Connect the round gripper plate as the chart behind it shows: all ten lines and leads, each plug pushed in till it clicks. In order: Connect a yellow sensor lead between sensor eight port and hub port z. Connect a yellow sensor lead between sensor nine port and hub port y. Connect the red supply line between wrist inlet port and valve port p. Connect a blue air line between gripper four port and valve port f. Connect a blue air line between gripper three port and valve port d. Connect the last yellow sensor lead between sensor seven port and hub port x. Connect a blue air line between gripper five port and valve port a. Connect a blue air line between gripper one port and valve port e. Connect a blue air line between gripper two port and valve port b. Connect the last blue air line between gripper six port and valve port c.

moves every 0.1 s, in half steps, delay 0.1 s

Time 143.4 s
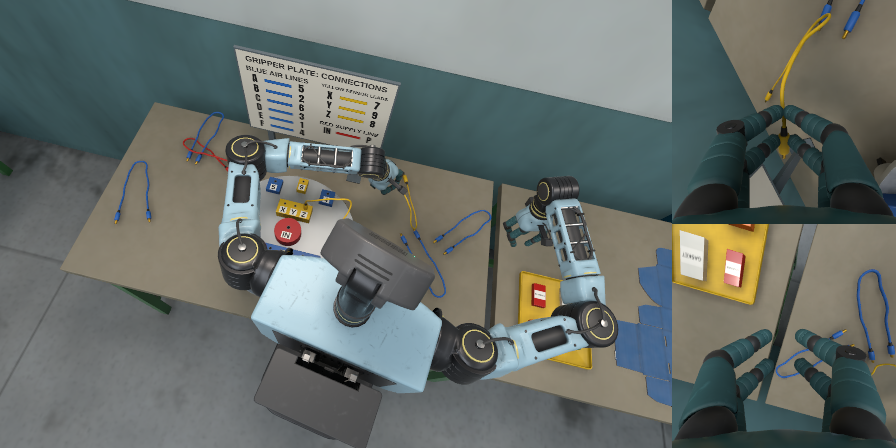C565 R647739354508599488400507493023t519480631i519519631m481520631r481480631e643692284 L560745397541587529439550438000t519507631i519492631m481489631r481511631e461695377

L558498472501512498500 B501505525
L560498473501512498500 B501505524
L561498474501512498500 B501505524
L560498473500512500500 B500505524
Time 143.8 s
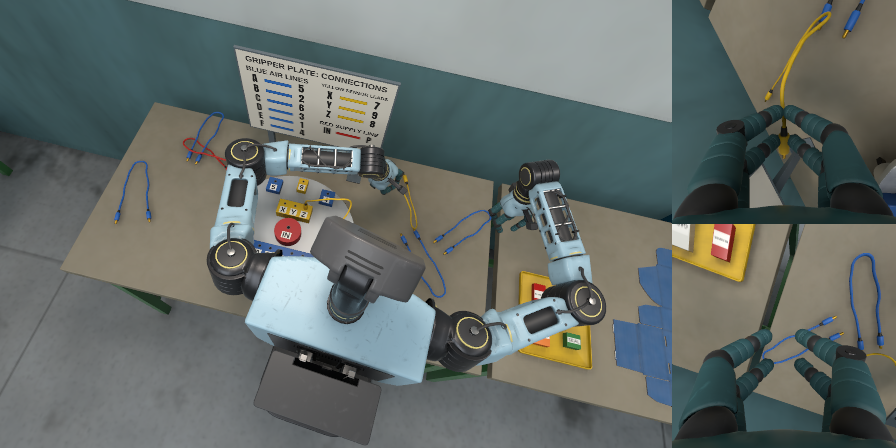C565 R638739364509599488401507486023t519480631i519519631m481520631r481480631e640692295 L560745397540587530439550438000t519507631i519492631m481489631r481511631e461696374

L558498472501512498500 B500504523
L558498472501512498500 B501504523
L557498473501512498500e553496497 B501505523
L555498477500512500500 B500505522
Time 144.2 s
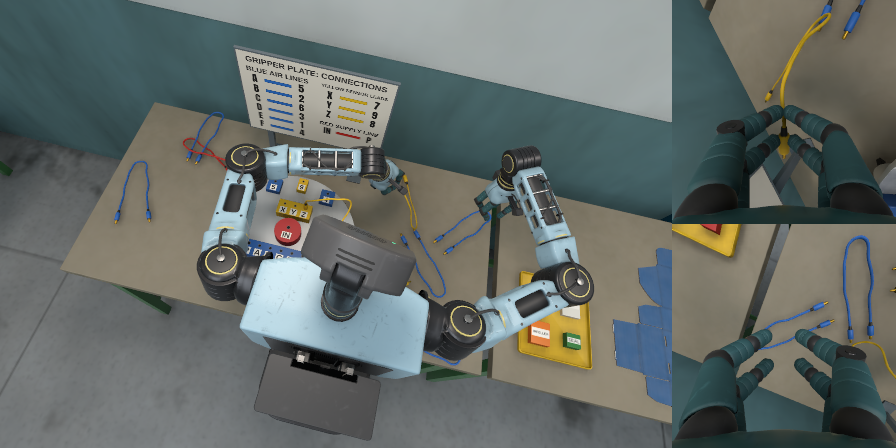C565 R630739374509599489403507479023t519480631i519519631m481520631r481480631e636692304 L560745397540587530439550438000t519507631i519492631m481489631r481511631e462696371

L550498476498512499500 B500504521
L551498474499510497500 B501504520
L550498476501510498500 B501504520
L548498479501510498500 B500504519
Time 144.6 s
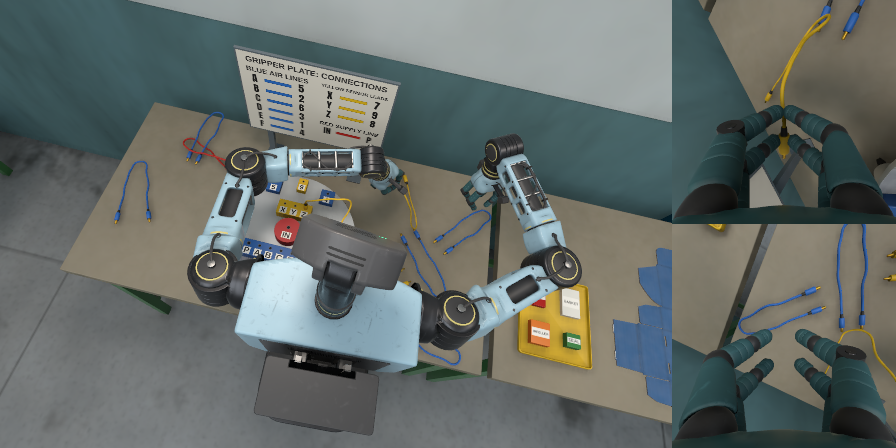C565 R621739382510599490404507472023t519480631i519519631m481520631r481480631e632692313 L560745397541587529439550438000t519507631i519492631m481489631r481511631e462696368

L543498479500510500500 B500504518
L542498478501508498500 B501504517
L541498479501508498500 B501503516
L538498483501508498500 B500503515
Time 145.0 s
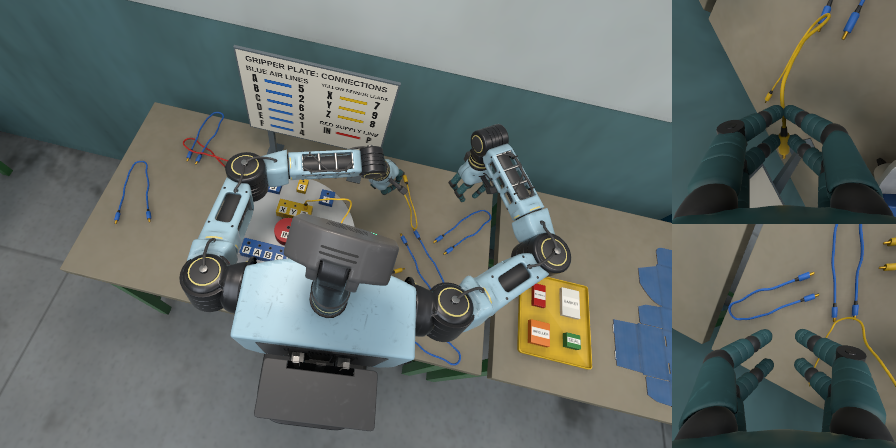C565 R614739388511599490406507467023t519480631i519519631m481520631r481480631e628692320 L560745397541586529439550438000t519507631i519492631m481489631r481511631e463696365

L536498483500508500500 B500503514
L531498483500506500500 B500503513
L527498485500506500500 B500502512
L526498486501506498500 B500502511
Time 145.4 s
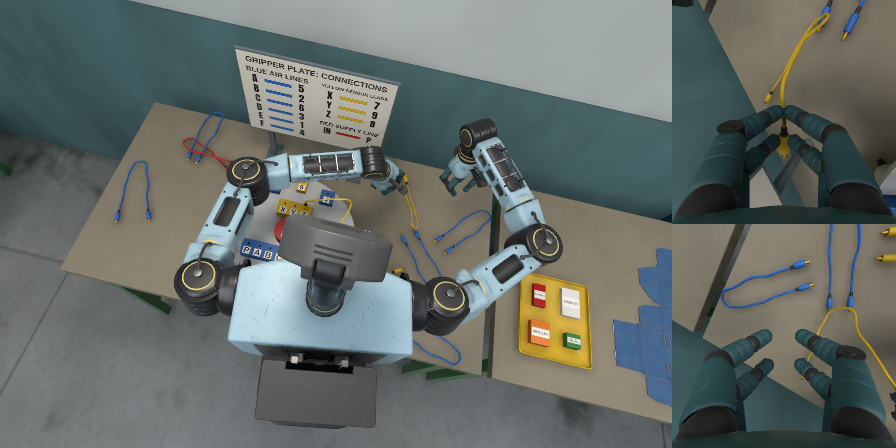C565 R608739392511599491407507464023t519480631i519519631m481520631r481480631e625692325 L561745397541587529439549438000t519507631i519492631m481489631r481511631e464697362

L522498489 B501502509
L520498489501504498500 B501502508
L516498491500504500500 B500501507
L513498492 B500501506
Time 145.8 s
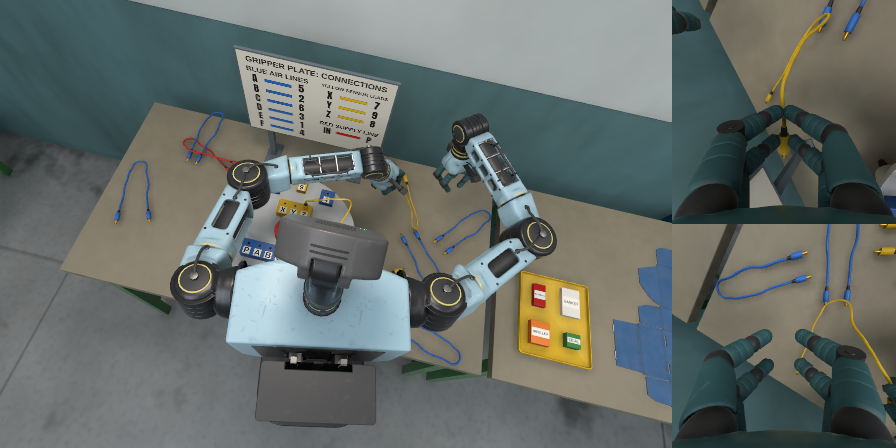C565 R604739395511599491408507461023t519480631i519519631m481520631r481480631e623692328 L561745397541586529439550439000t519507631i519492631m481489631r481511631e464697360

L510496492 B500501504
L506498495 B500501502
hold
hold
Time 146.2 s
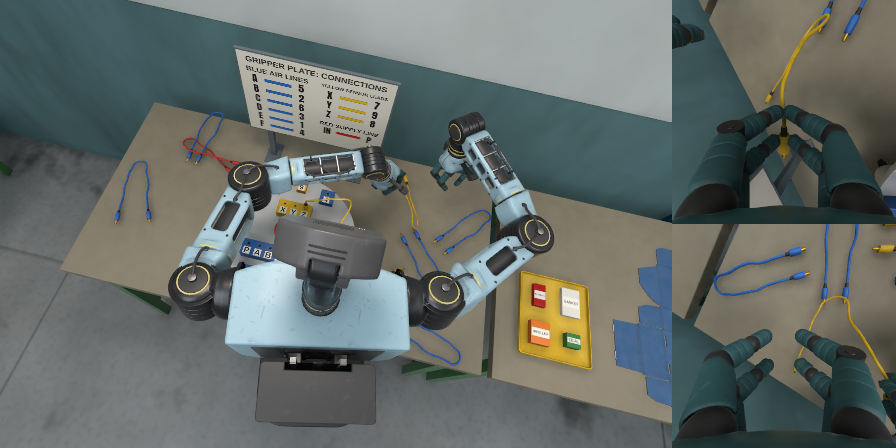C565 R603739396511599491408507460023t519480631i519519631m481520631r481480631e622692329 L561745397541587529439550438000t519507631i519492631m481489631r481511631e465697359

hold
R487512513503504502500
R471526531504508505500
R457546553507514507500
R445560567510518510500
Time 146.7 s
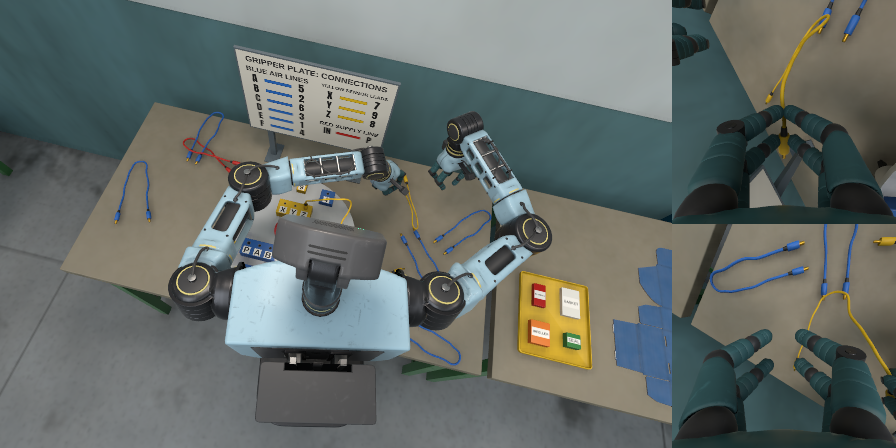C565 R600742399509599492407506463023t519480631i519519631m481520631r481480631e619694333 L561745396541587529439550438000t519507631i519492631m481489631r481511631e465697359

R441572573512520511500
R439580575512520511500
R446592565512518508500
R455600552508516506500
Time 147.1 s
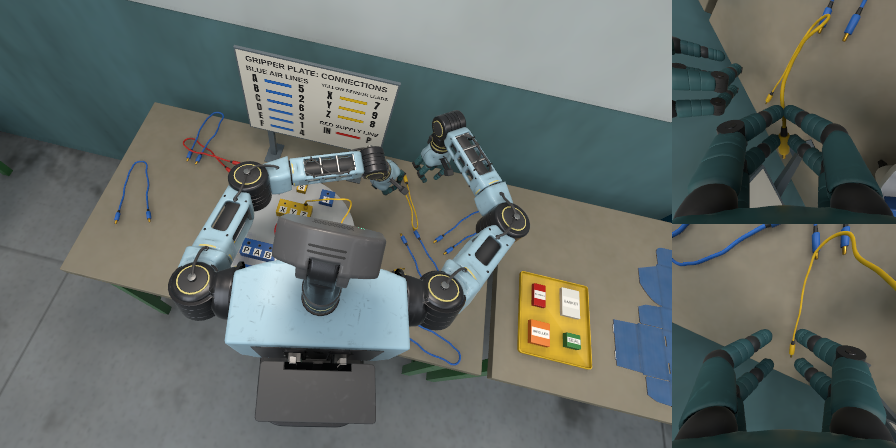C565 R590755413502600496403501475023t519480631i519519631m481520631r481480631e610700342 L561745397541587529439550438000t519507631i519492631m481489631r481511631e465697359

R469592535508510503500
R482578519506506502500
R491556506
R496536499
